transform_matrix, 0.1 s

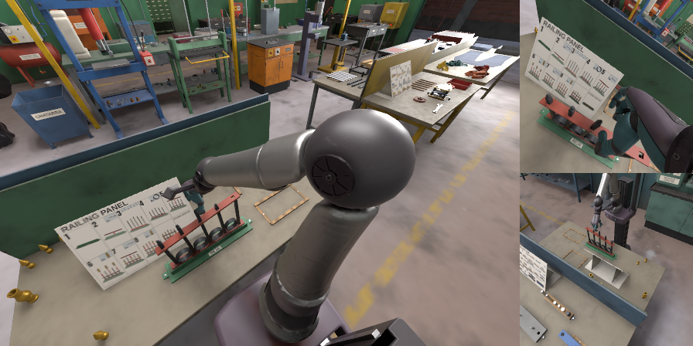R 448 111 318, -9 16 -98, 98 20 -6, 31, tips 16 15 107, 16 78 108, 6 44 74, -10 40 66, -22 39 59. Base. Head -31 45. Camera 11 112 855, 61 -37 -71, -52 -86 0
matrix: -0.191 0.978 -0.089 0.448 0.966 0.203 0.158 0.111 0.172 -0.056 -0.983 0.318; gripper: 0.031; thumb: 0.016 0.015 0.107; index: 0.016 0.078 0.108; middle: 0.006 0.044 0.074; ring: -0.010 0.040 0.066; little: -0.022 0.039 0.059
base: 0.000 0.000 0.000
head: -0.542 0.784

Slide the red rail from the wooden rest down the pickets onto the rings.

matrix: -0.188 0.977 -0.104 0.449 0.965 0.203 0.166 0.107 0.183 -0.069 -0.981 0.318; gripper: 0.026; thumb: 0.017 0.019 0.106; index: 0.017 0.073 0.108; middle: 0.006 0.044 0.075
head: -0.541 0.785
